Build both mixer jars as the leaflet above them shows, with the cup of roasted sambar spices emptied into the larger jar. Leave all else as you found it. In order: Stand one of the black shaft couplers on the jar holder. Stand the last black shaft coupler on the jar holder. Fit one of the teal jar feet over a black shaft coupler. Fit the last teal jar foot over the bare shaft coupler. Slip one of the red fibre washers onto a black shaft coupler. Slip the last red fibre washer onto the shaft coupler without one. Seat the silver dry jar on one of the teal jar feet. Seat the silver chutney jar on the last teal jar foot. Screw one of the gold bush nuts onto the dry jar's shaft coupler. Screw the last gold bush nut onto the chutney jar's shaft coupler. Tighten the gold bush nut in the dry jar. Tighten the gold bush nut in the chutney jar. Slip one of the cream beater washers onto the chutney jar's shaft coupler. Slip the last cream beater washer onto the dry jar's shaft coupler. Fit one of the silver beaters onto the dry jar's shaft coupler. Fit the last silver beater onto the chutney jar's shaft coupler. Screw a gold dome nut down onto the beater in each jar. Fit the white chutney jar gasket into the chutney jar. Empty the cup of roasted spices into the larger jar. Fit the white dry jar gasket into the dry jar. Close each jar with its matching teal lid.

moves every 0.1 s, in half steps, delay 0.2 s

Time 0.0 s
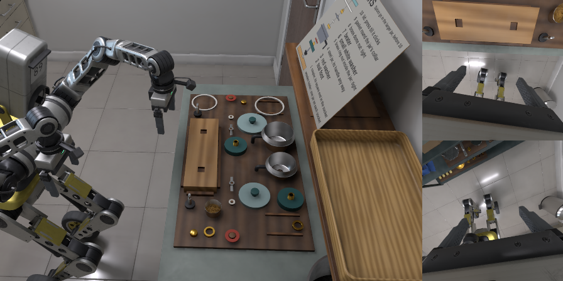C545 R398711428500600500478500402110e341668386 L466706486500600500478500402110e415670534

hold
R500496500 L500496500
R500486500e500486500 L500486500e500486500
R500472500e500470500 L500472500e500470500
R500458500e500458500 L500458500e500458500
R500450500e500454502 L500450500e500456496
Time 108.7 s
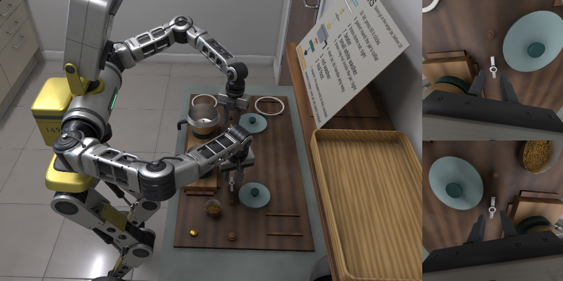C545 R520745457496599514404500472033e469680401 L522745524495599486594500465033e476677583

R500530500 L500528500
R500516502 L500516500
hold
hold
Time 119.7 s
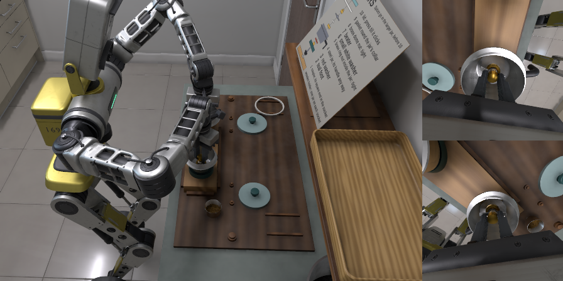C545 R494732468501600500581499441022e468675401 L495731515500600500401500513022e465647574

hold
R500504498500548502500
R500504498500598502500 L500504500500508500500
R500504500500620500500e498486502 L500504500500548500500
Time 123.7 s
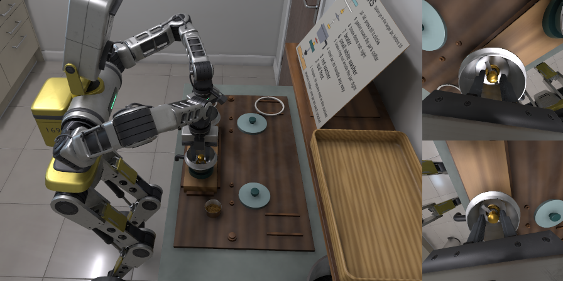C545 R493732468500600500600499495032e459646413 L495732515500600500422500438032e474675584

R500500500500454500500 L500500500500388500500e496484500
R500500500500410502500 L500500500500384500500
R500500500500388502500 L500498500500382500500
R502500500500384500500 L500498500500382500500
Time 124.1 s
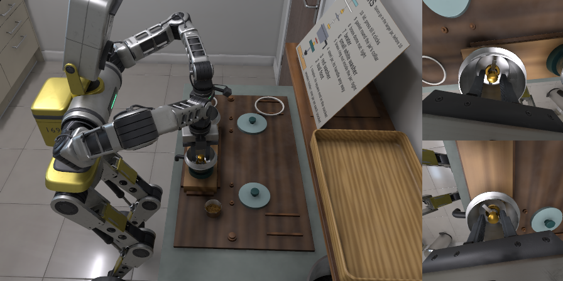C545 R493732468500600500596500527032e460649411 L495732515500600500484500401032e474672584

R500500500500384500500e510524483 L500500500500384500500e496482498
R500500500500382500500 L500500500500384500500
R500500500500382500500 L500500500500382500500
R500502500500384500500 L500500500500382500500e494482497
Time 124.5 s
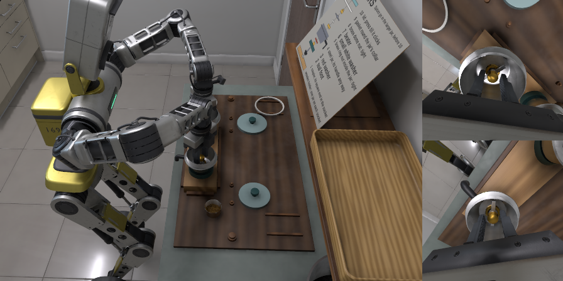C545 R494732468500600500543500590032e462654407 L495732515500600500564500423032e473669583

R500500500500384500500 L500500500500382500500
R500500500500384500500e505520491 L500500500500384500500
R500500500500384500500 L500500500500384500500
R500500500500384500500 L500498500500382498500e493476495
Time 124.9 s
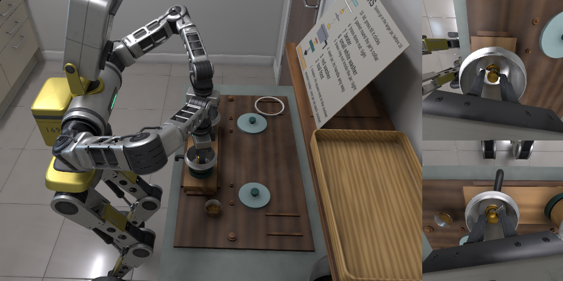C545 R494732468500600500460500592032e464660404 L495732515500600500600500498032e472666583

R500500500500382502500 L500500500500382498500
R500500500500382500500 L500500498498384500500
R500500500500384500500e503516494 L500500500498384500500e493476491
R500500500500384500500 L500498500500382500500
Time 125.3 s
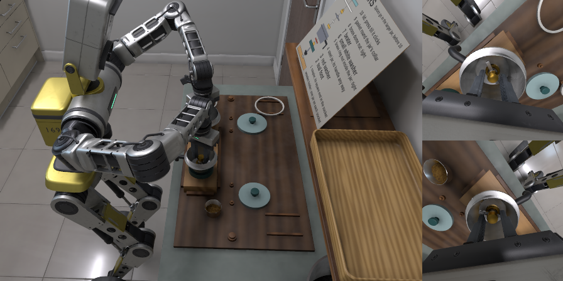C545 R494732468500600500405500530032e465665403 L495732515500600500567500574032e471662581

R500498500500384500500 L498498500500382500500
R500500500500384500500e504516497 L500500500500384500500
R502500500500382500500 L500500500500384500500
R500500500500382500500 L500500500500382500500e488472484
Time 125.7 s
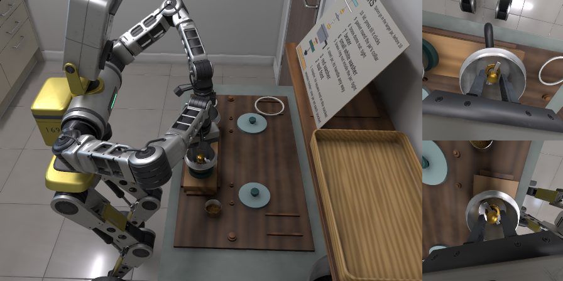C545 R494732468500600500415500448032e466668402 L495732515500600500488500599032e469656579

R500500500500384500500e502514498 L502500500500382500500
R500500500500384500500 L500498500500384500500
R500500500500384500500 L500498500500384500500
R500500500500384500500e502512496 L500500500500390500500
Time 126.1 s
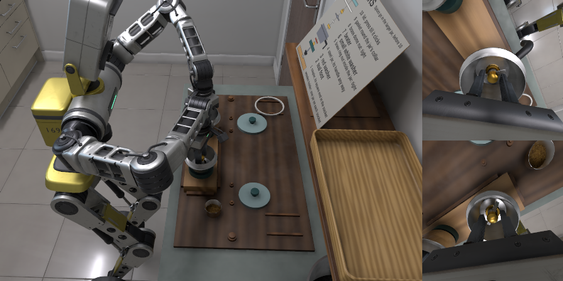C545 R494732468500600500494500400032e467672401 L495732515500600500411500546032e467651576

R500500500500382500500 L500500500500430500500
R500500500500390500468 L500500500500474500468
R500500500500430500500
L500500500
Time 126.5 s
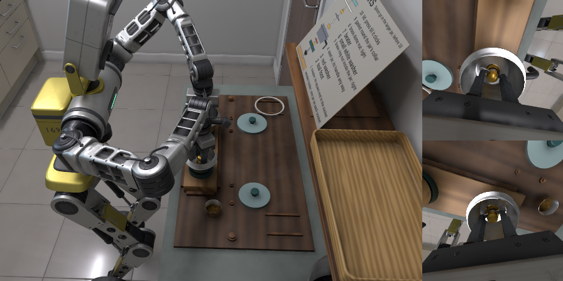C545 R494732468500600500562500422030e467675400 L495732515500600500400500506022e465647573

hold
R500500500
R500502500 L500502500
R500502500500508500500 L500504500
R500502500500548500500
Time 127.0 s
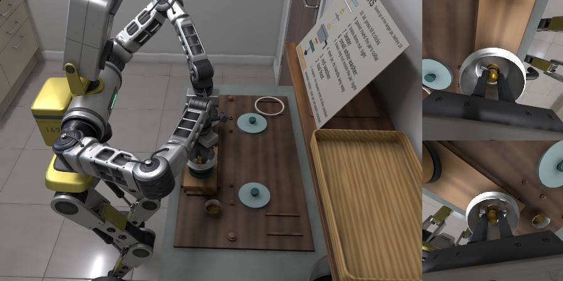C545 R494732468500600500570500429022e468675400 L495732515500600500400500506022e465647573

R500502500500594500500e498484504 L500504500500508500500
R500502500500616500500 L500504500500550500500
R500502500500620500500 L500504500500594502500
R502502500500622500500e498484504 L500504500500616502500e512528520
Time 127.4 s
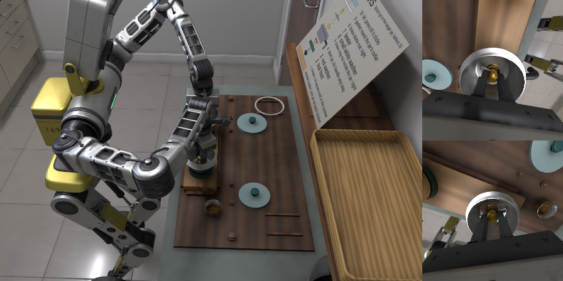C545 R494732468500600500532500405022e467673401 L495732515500600501401500512022e466648574

R502502500500622500500 L500504500498622500500
R502502500500622500500 L500504500498624500500
R500502500500622500500e497482506 L500504500500622502500
R500502500500622500500 L500504498500622500500
